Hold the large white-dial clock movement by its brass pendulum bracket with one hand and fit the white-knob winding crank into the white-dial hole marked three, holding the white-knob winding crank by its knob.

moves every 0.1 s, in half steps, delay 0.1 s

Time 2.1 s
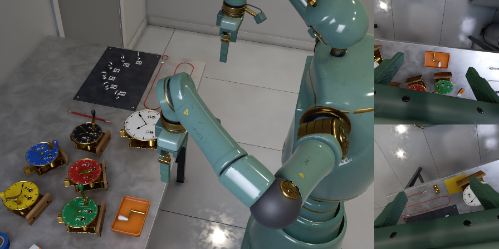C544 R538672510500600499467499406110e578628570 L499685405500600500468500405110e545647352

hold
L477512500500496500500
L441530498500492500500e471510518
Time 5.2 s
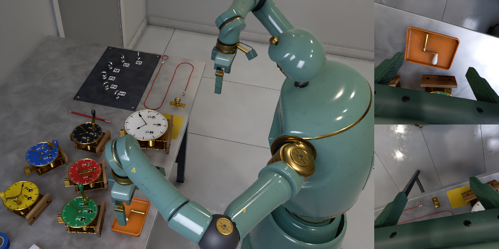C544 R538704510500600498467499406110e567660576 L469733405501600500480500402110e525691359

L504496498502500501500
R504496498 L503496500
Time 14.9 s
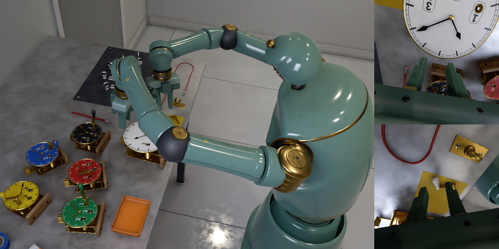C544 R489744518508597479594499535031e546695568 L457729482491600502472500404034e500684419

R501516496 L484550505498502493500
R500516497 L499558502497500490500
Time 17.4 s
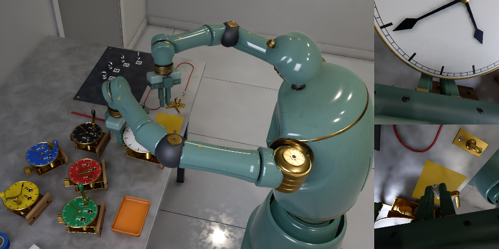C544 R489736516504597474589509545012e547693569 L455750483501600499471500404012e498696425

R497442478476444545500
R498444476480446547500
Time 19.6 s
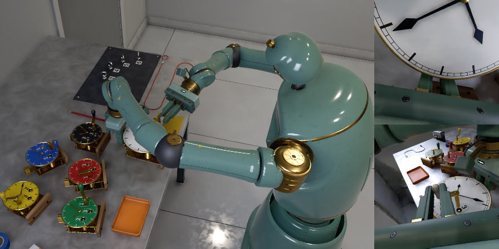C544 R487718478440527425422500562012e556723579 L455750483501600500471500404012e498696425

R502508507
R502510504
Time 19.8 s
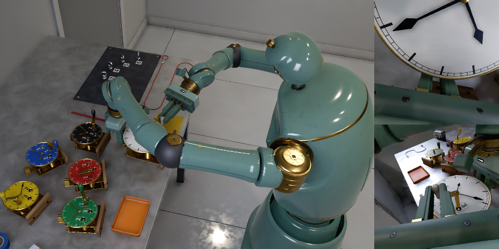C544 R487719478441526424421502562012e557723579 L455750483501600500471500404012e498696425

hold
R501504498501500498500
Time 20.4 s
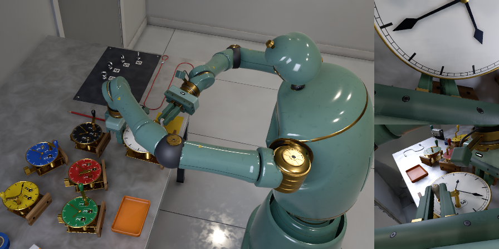C544 R487722479439527425423503564012e557725579 L455750483501600500471500404012e498696424

R504504501500492500500
R505504504500486500500
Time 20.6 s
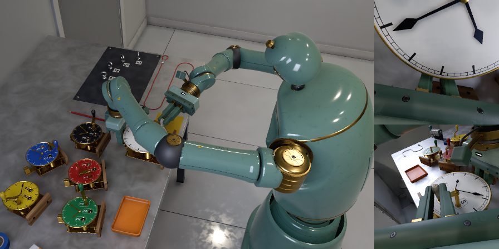C544 R487722478439527425423502563012e557725579 L455750483501600500471500404012e498697424

R503504502500492500500
R500504500500504500500
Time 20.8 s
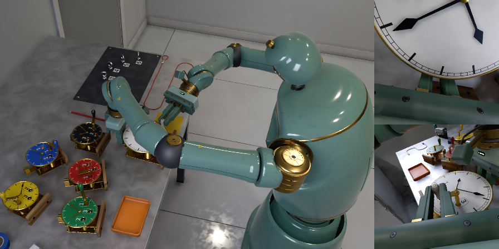C544 R488722479444526422419503559012e558724580 L455750483501600500471500404012e498697424

hold
hold
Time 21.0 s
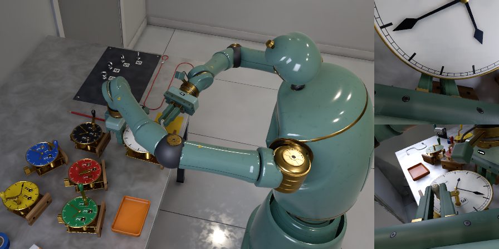C544 R488723479442526423421503561012e558724580 L455750483501600500471500404012e498697424

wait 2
R500502500498502499500
R502504501497502500500
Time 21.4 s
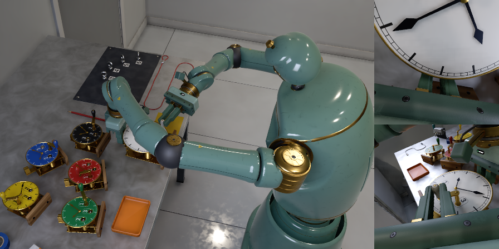C544 R488723479442526423421503561012e558725580 L455750483501600500471500404012e498697424

R502504501497500500500
R500504500500500497500
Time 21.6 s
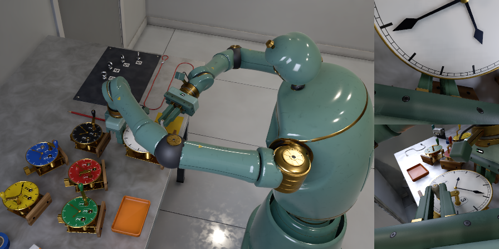C544 R487723479441526423421504562012e558726580 L455750483501600500471500404012e498697425

R498508499504500495500
R500508500502500497500
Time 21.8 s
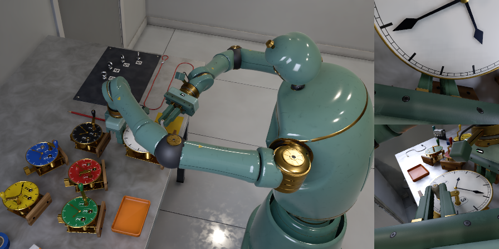C544 R487723479441525423421504561012e558726580 L455750483501600500471500404012e498697424

R502508501498500499500
R502504501499502502500
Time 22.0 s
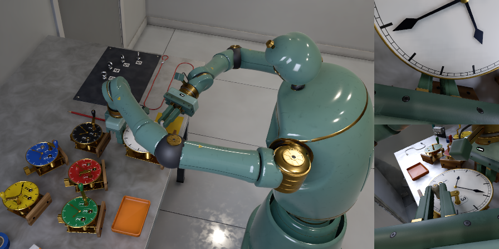C544 R487724479442527423421504561012e558726580 L455750483501600500471500404012e498697425

R501504498502502501500
R501502498503500500500
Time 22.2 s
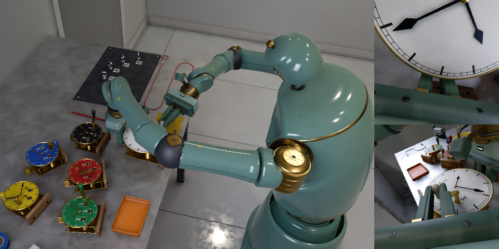C544 R487724479441525423421504562012e559727580 L455750483501600500471500404012e498697424

hold
hold
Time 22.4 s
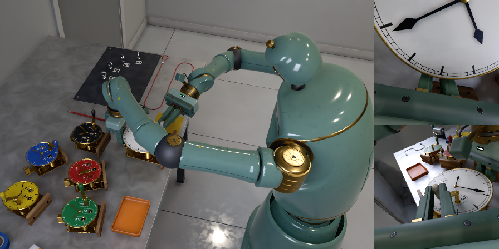C544 R487725479441526423421503562012e558727580 L455750483500600500471500404012e498697424

hold
R502498501500500500524
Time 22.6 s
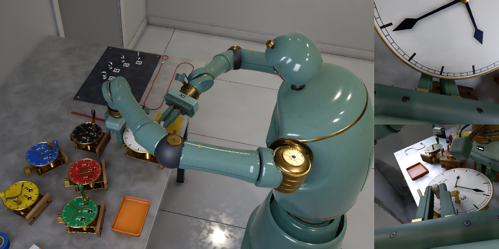C544 R487725479441526423421503562012e558726580 L455750483501600500471500404012e498697424

hold
hold
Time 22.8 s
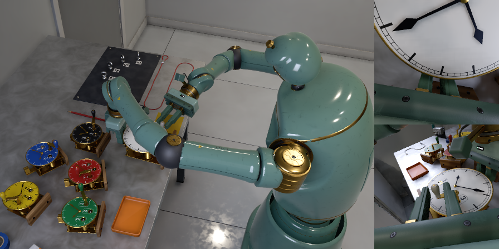C544 R487725479441526423421503562035e558726580 L455750483501600500471500404012e498697424

R501498498
R503498500 L500498500499500502522
R512490511
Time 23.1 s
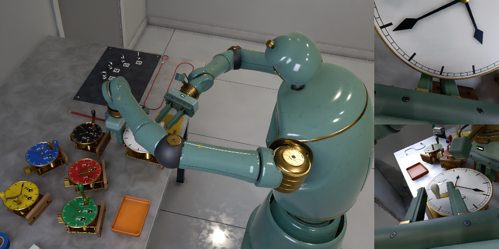C544 R487725479441526423421504561036e558726580 L455750483501600500471500404012e498697424

R520482523e516482525
R526474532
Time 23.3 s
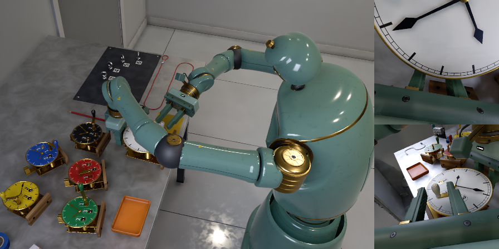C544 R488724480441526423421504561036e559726581 L454750483500600499471499404034e498696425

R529468534 L503492500
R530464537 L500462500502500504500
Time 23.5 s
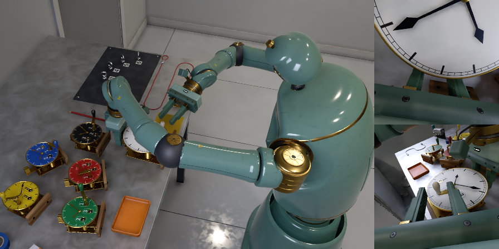C544 R491722483441526423421503562036e561724584 L454749483500600499471499404034e498696425

R531458538 L497428500504500508500
R534456538 L496416502504500511500
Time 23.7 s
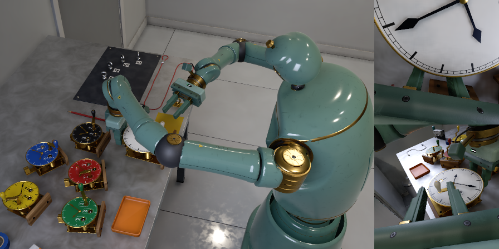C544 R494718487441526423421504562036e564721588 L454747483499600499471499404034e498695424

R534456538 L497424500505500514500
R532458541 L506432492505500516500
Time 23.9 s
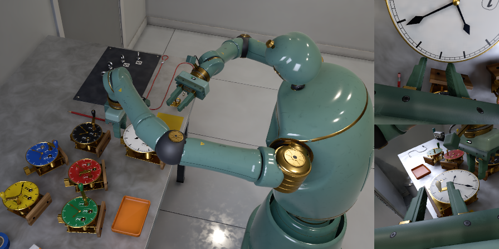C544 R497713491441526423421503562036e568718592 L454738483495600501471500404034e499690423

R530460537 L517434478506500519500
R520474523 L531436456504500518500
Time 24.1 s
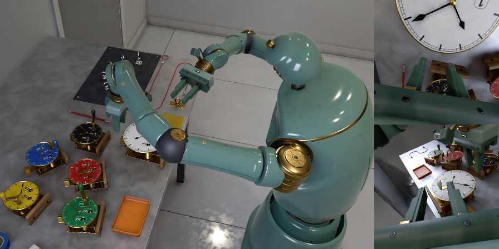C544 R500709496441526423421504562036e571716595 L454731483489599503471500404034e499687420

L541438438504500515500
R501498498 L543440430503500510500
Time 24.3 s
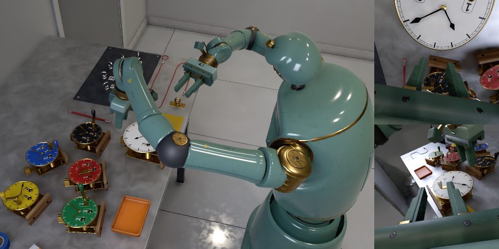C544 R503706499441526423421503562036e574714597 L457724479482598505471499404034e500683412

L540442433502500507500
L528462456
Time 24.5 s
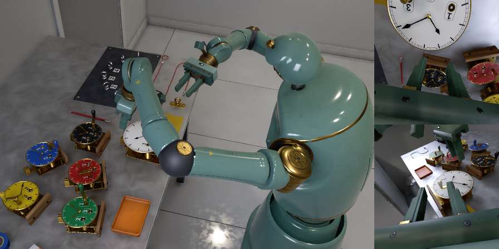C544 R503706499441526423421503561036e574714597 L461718471478597506471499404034e502680403

L513486482
hold
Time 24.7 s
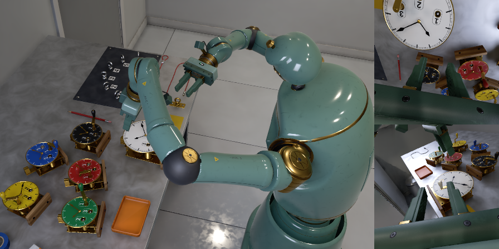C544 R503706499441526423421503561036e574713597 L464713466475597507471499404034e505677397

L500500500
hold
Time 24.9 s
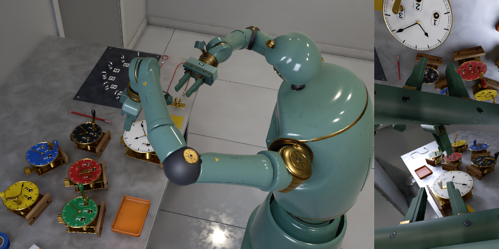C544 R503706499441526423421503561036e574714597 L464713466476597506471499404034e505677396

hold
hold
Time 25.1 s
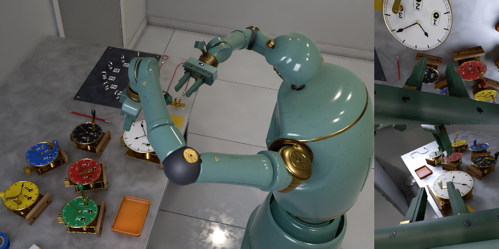C544 R503706499441526423421503561036e574714597 L464713466476597506471499404034e505677397

hold
hold
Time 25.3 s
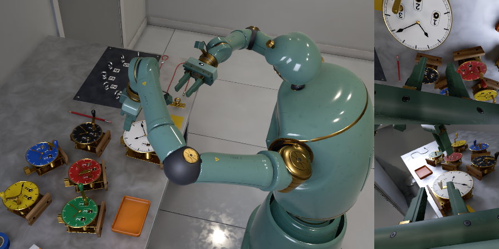C544 R503706499441526423421503561036e574714597 L464713466476597506471499404034e505677397

hold
hold
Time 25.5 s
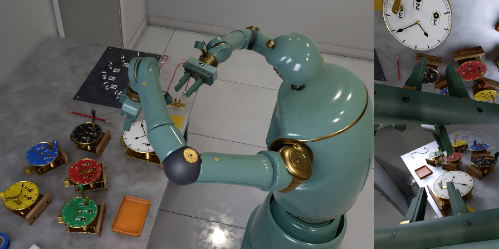C544 R503706499441526423421503561036e574714597 L464713466476597506471499404034e505677397

hold
hold
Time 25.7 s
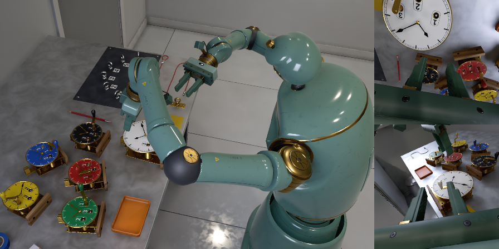C544 R503706499441526423421503561036e574714597 L464713466476597506471499404034e505677397

done
